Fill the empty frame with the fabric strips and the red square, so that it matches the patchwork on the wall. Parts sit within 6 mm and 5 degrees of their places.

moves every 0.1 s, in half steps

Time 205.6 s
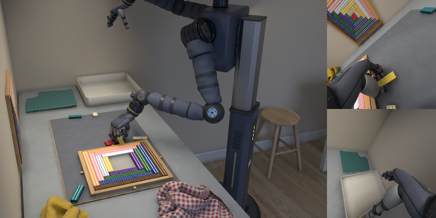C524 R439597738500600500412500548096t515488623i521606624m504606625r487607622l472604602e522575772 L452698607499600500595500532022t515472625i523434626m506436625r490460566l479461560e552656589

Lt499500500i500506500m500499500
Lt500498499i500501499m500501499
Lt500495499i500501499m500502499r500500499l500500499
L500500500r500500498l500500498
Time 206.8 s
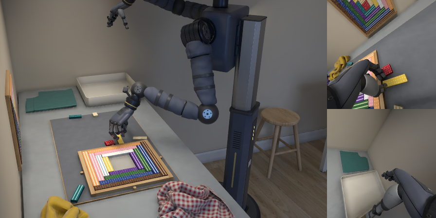C524 R439597738500600500412500548096t515488623i521606624m504606625r487607622l472604602e522575772 L453691601506600501583494555015t515467624i524437625m506438625r490460563l478460557e546660594

L502488469502464490500t500498500i500502500m500502500r500500503l501501503
L500490467502464490500t500497501i500504501m500503501
L502494469502464490500t500497500i500504500m500503500
L502496469502464490500t500496500i500505500m500504500
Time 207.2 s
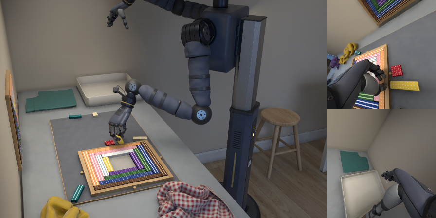C524 R439597738500600500412500548096t515488623i521606624m504606625r487607622l472604602e522575772 L453689594512599505565488575009t515465625i524440626m506441625r490460566l479461560e540662598

L500498467503464489500t500495500i500506500m500505500
L500500476502474493500i500505500
L501500489t499495500i500506500m500505500
Lt500498500i500502500m500501500
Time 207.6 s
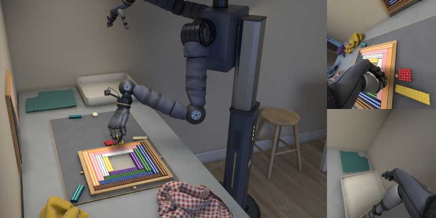C524 R439597738500600500412500548096t515488623i521606624m504606625r487607622l472604602e522575772 L453689590516598509549484586000t515460625i524447626m506446625r490460566l479461560e534663601

Lt500496499i499503499m500502499r500500499l500500499
L500500503499504501500t500498499i500501499m500500499
L498500510498514504500t500505500i500495500m500495500
L498502518498524504500t500513500i501488500m500488501r500500501
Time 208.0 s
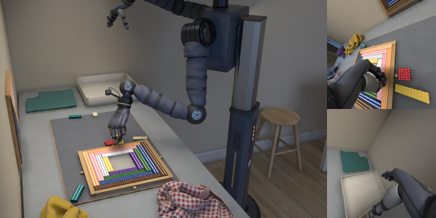C524 R439597738500600500412500548096t515488623i521606624m504606625r487607622l472604602e522575772 L453688591515599508553485583000t515459624i524447625m506446625r490460565l479461559e536663600

L500502527498530507500t500515500i500485500m500486501l500500501
L498500531497534508500t500511500
L498498537498538510500
L497500535498538510500
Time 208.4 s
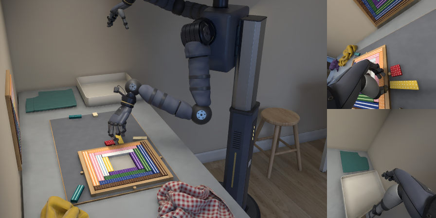C524 R439597738500600500412500548096t515488623i521606624m504606625r487607622l472604602e522575772 L453689597511599503573490568026t515473624i524433625m506432626r490460566l479461560e541662597

L497502535498536510500
L497506535501536510500
L498508534501536510500
L500508530501534510500e523482469
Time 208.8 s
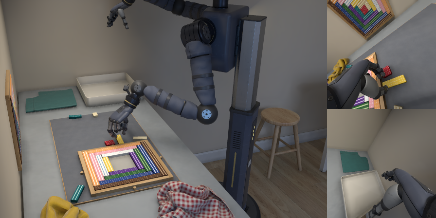C524 R439597738500600500412500548096t515488623i521606624m504606625r487607622l472604602e522575772 L452690604504600500589496546027t515474624i524432625m506432626r490460566l479461560e547659593

L499506523501530507500
L499504514503520506500
L500502506501510504500
hold
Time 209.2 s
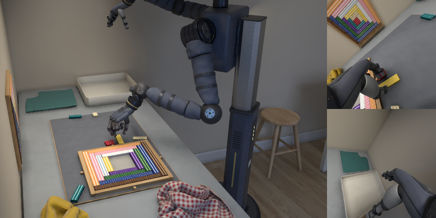C524 R439597738500600500412500548096t515488623i521606624m504606625r487607622l472604602e522575772 L451691608500600500595500531027t515474624i524432625m506432626r490460566l479461560e550657588

hold
L501516501501500499500
L503530500501502499500
L503534500
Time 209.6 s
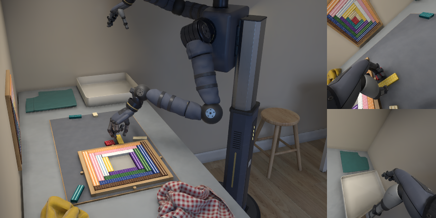C524 R439597738500600500412500548096t515488623i521606624m504606625r487607622l472604602e522575772 L452694608500600500595500531027t515474624i524432625m506432626r490460566l479461560e551657588

L501528501
L501520501
L500510500
hold
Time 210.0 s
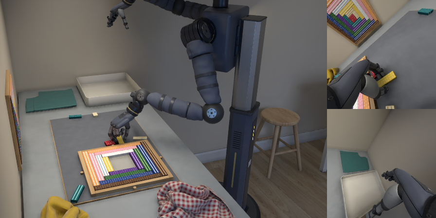C524 R439596738500600500412500548096t515488623i521606624m504606625r487607622l472604602e522575772 L452698608500600500595500530027t515474624i524432625m506433625r490460566l479461560e552657589

hold
Lt500495500i500504500m500503500
Li500505500m500504500
Lt500495500i500505500m500504500
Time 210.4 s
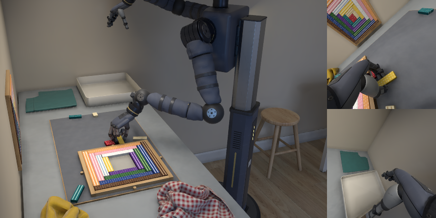C524 R439597738500600500412500548096t515488623i521606624m504606625r487607622l472604602e522575772 L452698608500600500595500530021t515472625i524435626m506436625r490460566l479461560e552657589

L500502500t500499500i500501500m500499500
L500500500t500496499m500500499r500500499l500500499
L500488500r500500498l500499498
L499474499499498499500i499503499m500503500r500500497
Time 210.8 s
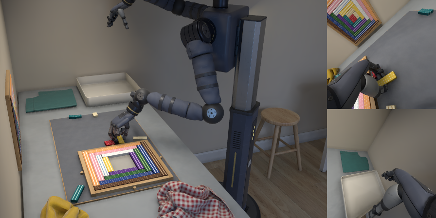C524 R439597738500600500412500548096t515488623i521606624m504606625r487607622l472604602e522575772 L452697608500600500595500530021t515471625i524435626m506435625r490460565l478461558e552657589

L500474494500490497500l501500498
L501482489500480494500
L501484480499472493500
L500482473498466491500
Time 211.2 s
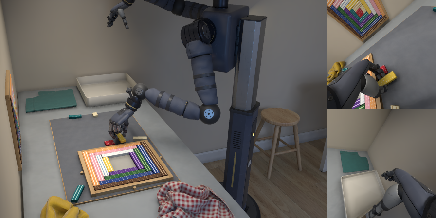C524 R439596738500600500412500548096t515488623i521606624m504606625r487607622l472604602e522575772 L452692605504600500589496545021t515471625i523436625m506436626r490460563l479461557e549659592

L502482469499464490500
L502484466501464489500
L502488466502464490500
L502490466502462490500e467508514
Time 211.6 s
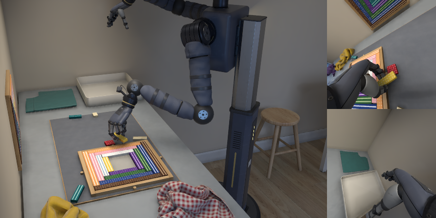C524 R439596738500600500412500548096t515488623i521606624m504606625r487607622l472604602e522575772 L453689598511599503573490567021t515471625i523436625m506436626r490460563l479461557e543662598

L503494468502464490500
L500496467502464490500
L502500466502464490500
L502498466503464492500
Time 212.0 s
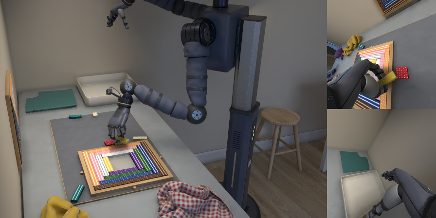C524 R439597738500600500412500548096t515488623i521606624m504606625r487607622l472604602e522575772 L453689591516598509551484584021t515471625i523436625m506436626r490460563l479461557e535663601

L503498468505464490500
L503500468505464490500
L502500466506464492500
L503500465505464493500
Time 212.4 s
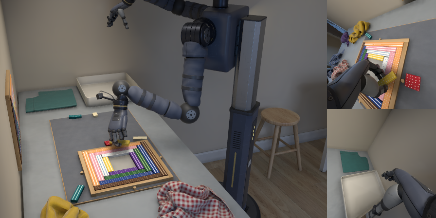C524 R439597738500600500412500548096t515488623i521606624m504606625r487607622l472604602e522575772 L454688584518597518526477594021t515471625i523436625m506436626r490460563l479461557e528664603

L503500465505464493500
L503500465507464493500e464500514
L503502465507464493500e452504546
L505504466507464493500e443502565
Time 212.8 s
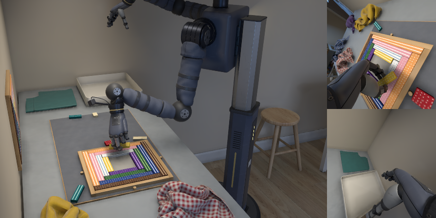C524 R439596738500600500412500548096t515488623i521606624m504606625r487607622l472604602e522575772 L454689577517594528499471596021t515471625i523436625m506436626r490460563l479461557e520664608

L504504469506464495500e439496561
L505502466507464496500e440490546
L505502466507464496500e439484534
L506502468507464496500e444480524
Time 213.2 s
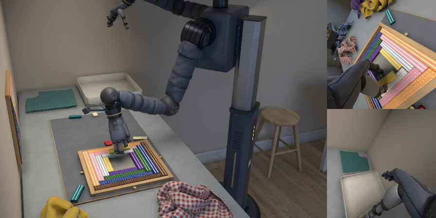C524 R439596738500600500412500548096t515488623i521606624m504606625r487607622l472604602e522575772 L455689570510592538473466590021t515471625i523436625m506436626r490460563l479461557e507662618

L504502475507470496500e451482517
L504500483506476497500e461484511
L503498492501486499500e478492506
L500498497
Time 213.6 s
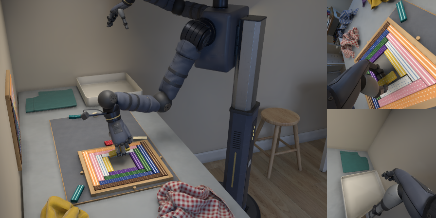C524 R439597738500600500412500548096t515488623i521606624m504606625r487607622l472604602e522575772 L456689567506590543459463584021t515471625i523436625m506436626r490460563l479461557e499659621

hold
L500500500
hold
L500508500501504499500
L497516500503506497500
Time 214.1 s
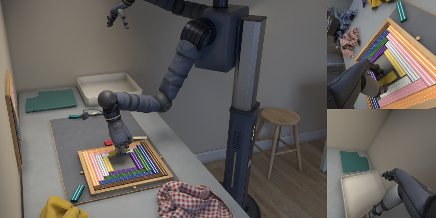C524 R439597738500600500412500548096t515488623i521606624m504606625r487607622l472604602e522575772 L455690567507590542460463584021t515471625i523436625m506436626r490460563l479461557e499659621

L497520500
L500518500
L500512500
L500506500498500504500
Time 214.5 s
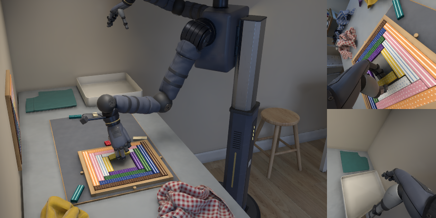C524 R439597738500600500412500548096t515488623i521606624m504606625r487607622l472604602e522575772 L455694567508590543461463584021t515471625i523436625m506436626r490460563l479461557e499659621

L503504500495500515500
L507506502490500525500
L508506503489500526500
L506504503492500524500t500497499i500501500
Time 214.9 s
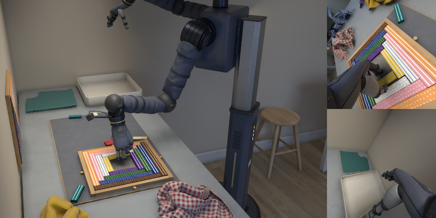C524 R439597738500600500412500548096t515488623i521606624m504606625r487607622l472604602e522575772 L456695567495592538467463586021t515471625i523436625m506436626r490460563l479461557e505661626

L503502500495500515500t500499500m500501500
L500498500t500501500i500499500m500499500
Lt500502500i500498500m500498500
Lt500503500i500496500m500496500
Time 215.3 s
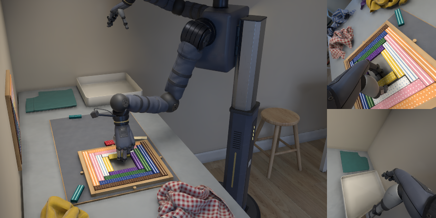C524 R439597738500600500412500548096t515488623i521606624m504606625r487607622l472604602e522575772 L455695567489593536469462587023t515473625i524435626m506435626r490460563l479461557e507662629

Lt500504500i500496500m500495500
Lr500500501l500500501
Lr500500502l500500502
Lr500500502
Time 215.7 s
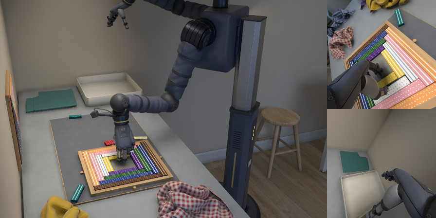C524 R439597738500600500412500548096t515488623i521606624m504606625r487607622l472604602e522575772 L456695567489593536469462587031t515477625i524431626m506430626r490460564l479461558e507662628

Lr500500502
Ll500500501
L497500508t500499500
L495500515
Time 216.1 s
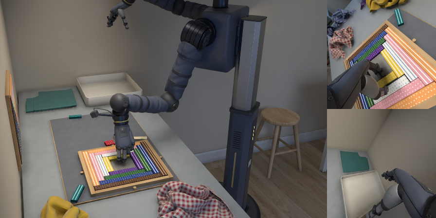C524 R439596738500600500412500548096t515488623i521606624m504606625r487607622l472604602e522575772 L455695568489593536469462587031t515476625i524431626m506430626r490460566l478461559e507662629

L495500515
hold
L500498500
L503494494
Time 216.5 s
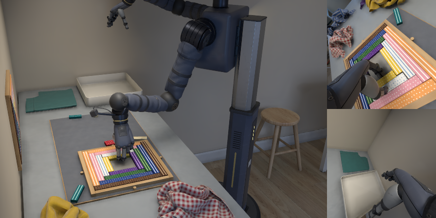C524 R439597738500600500412500548096t515488623i521606624m504606625r487607622l472604602e522575772 L455695569489593536469462587031t515476625i524430626m506430626r490460566l478461559e507662630

L503480494
L500468494500502500500t500498500i500501500m500501500
L496472490499510499500i500502500m500502500
L491486484496520498500
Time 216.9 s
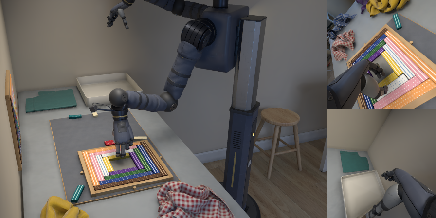C524 R439597738500600500412500548096t515488623i521606624m504606625r487607622l472604602e522575772 L454690568491593536473463589028t515474625i524432626m506431626r490460566l478461559e505661628

L486494475493530498500
L480496466493536498500
L479494459494538500500
L478494461493538501500
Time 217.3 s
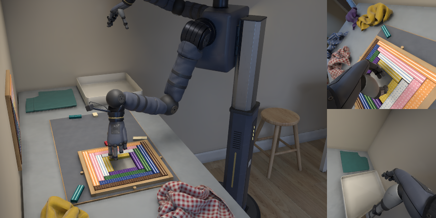C524 R439597738500600500412500548096t515488623i521606624m504606625r487607622l472604602e522575772 L451689560501595532497468595027t515474625i524432626m506432626r490460566l478461559e506662620

L479496462491538502500
L478498463493536501500
L478498461493536501500
L478500461493538504500
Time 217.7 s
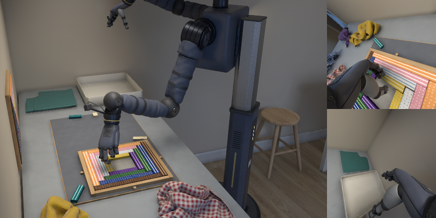C524 R439597738500600500412500548096t515488623i521606624m504606625r487607622l472604602e522575772 L446688552508596526524473593027t515474625i524432626m506432626r490460566l478461559e507661611

L479500462493538504500
L481498461493538504500e514494455
L481498461494538505500e512492454
L479500462494536505500e511490458
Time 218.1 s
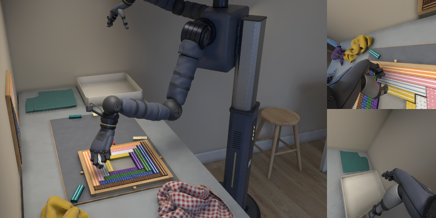C524 R439596738500600500412500548096t515488623i521606624m504606625r487607622l472604602e522575772 L442688543512598519550478584027t515474625i524432626m506432626r490460566l478461559e509660602

L479500462494536505500
L479498462494538505500
L481498461494538505500
L481500461495536507500
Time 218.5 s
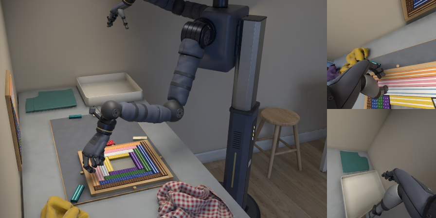C524 R439597738500600500412500548096t515488623i521606624m504606625r487607622l472604602e522575772 L437688534513599511572483567027t515474625i524432626m506432626r490460566l478461559e510657593

L481500461495536507500
L481500461495538507500
L481498461497538508500
L481498461497536508500
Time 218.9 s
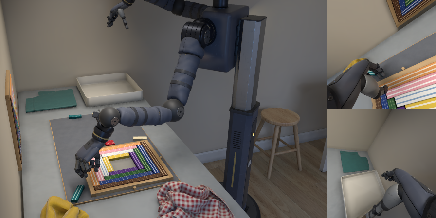C524 R439597738500600500412500548096t515488623i521606624m504606625r487607622l472604602e522575772 L433688526510599505588488545027t515474625i524432626m506432626r490460566l478461559e510652583

L481500461497536508500
L481500461497538508500
L481502461497538508500
L481504461498538507500
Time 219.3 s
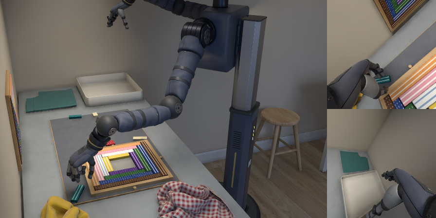C524 R439597738500600500412500548096t515488623i521606624m504606625r487607622l472604602e522575772 L428689517506600501598494519027t515474625i524432626m506432626r490460566l478461559e507645574

L482508462500538508500
L482508462500536508500
L486508470500532506500
L490504480500526506500
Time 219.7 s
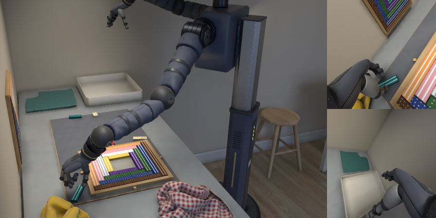C524 R439597738500600500412500548096t515488623i521606624m504606625r487607622l472604602e522575772 L425691510501600501600499494027t515474625i524432626m506432626r490460566l478461559e499631565

L498502491
L500500497499504501500
hold
hold
hold
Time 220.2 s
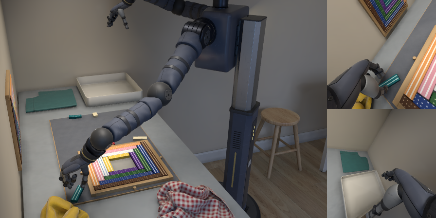C524 R439597738500600500412500548096t515488623i521606624m504606625r487607622l472604602e522575772 L424691509500600500600500490027t515474625i524432626m506432626r490460566l478461559e496627563

Le507498493
Le515494487
Le516490482
Le516488482
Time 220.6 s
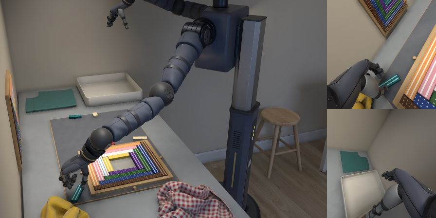C524 R439597738500600500412500548096t515488623i521606624m504606625r487607622l472604602e522575772 L424691509500600500600500490027t515474625i524432626m506432626r490460566l478461559e499626561

Le516488482
Le512486484
Le511484485
Le508482485
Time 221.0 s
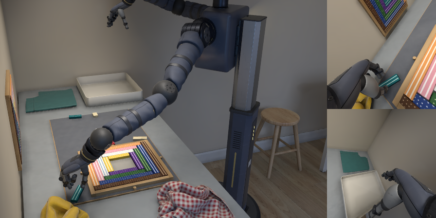C524 R439596738500600500412500548096t515488623i521606624m504606625r487607622l472604602e522575772 L424691509500600500600500490027t515474625i524432626m506432626r490460566l478461559e501623558

Le508480485
L501500501e506482486
Le505490490
hold
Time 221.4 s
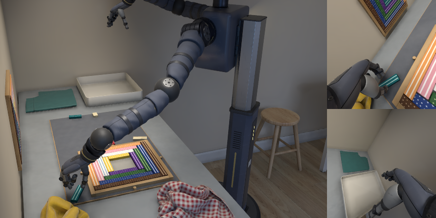C524 R439597738500600500412500548096t515488623i521606624m504606625r487607622l472604602e522575772 L424691509500600500600500490027t515474625i524432626m506432626r490460566l478461559e503619555

hold
hold
hold
L500514500500502500500
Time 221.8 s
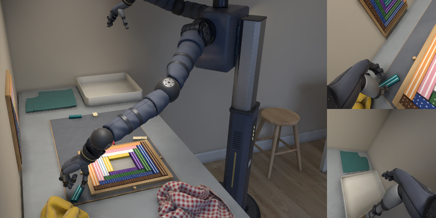C524 R439596738500600500412500548096t515488623i521606624m504606625r487607622l472604602e522575772 L424691509500600500600500490027t515474625i524432626m506432626r490460566l478461559e503619555

L501528499
L500532500
L501528501
L503520503
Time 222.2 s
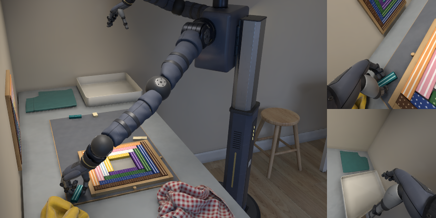C524 R439597738500600500412500548096t515488623i521606624m504606625r487607622l472604602e522575772 L425697509500600500599500489027t515474625i524432626m506432626r490460566l478461559e495619559

L503510503
L501504501
hold
hold
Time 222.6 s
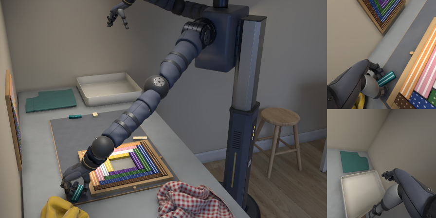C524 R439596738500600500412500548096t515488623i521606624m504606625r487607622l472604602e522575772 L425698510500600500599500489027t515474625i524432626m506432626r490460566l478461559e493619560

Lt500495500i500505500m500505500
Lm500506500
Lt500494500i500506500m500506500
Lt500497499i500502499m500502499
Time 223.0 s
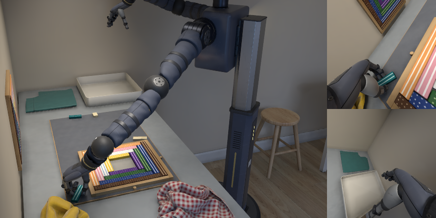C524 R439597738500600500412500548096t515488623i521606624m504606625r487607622l472604602e522575772 L425698510500600500599500489021t515472625i524436626m506436626r490460566l478461559e493619560

L500498500t500496498i500502499r500500499l501500499
L499486499r500500498l501500498
L499472499r500500497
L508472506499496499500l500500498
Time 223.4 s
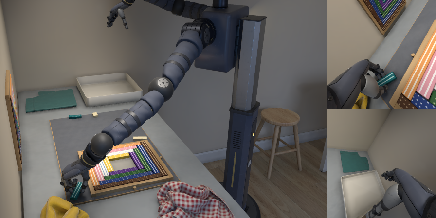C524 R439597738500600500412500548096t515488623i521606624m504606625r487607622l472604602e522575772 L424695509501600500599499490021t515472624i524436625m506436626r490460564l479461558e497620558

L516476518496492496500
L523480528496490493500
L529480541495488491500e586492470
L540478553493486490500e590490475
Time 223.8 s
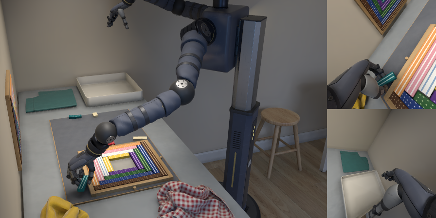C524 R439597738500600500412500548096t515488623i521606624m504606625r487607622l472604602e522575772 L430691516507600496600493498021t515472624i524436625m507436626r490460563l479461557e516619551

L549480563493484490500
L556488574494482487500e577494490
L562498581494478484500e570526509
L562500581494478481500e559534517
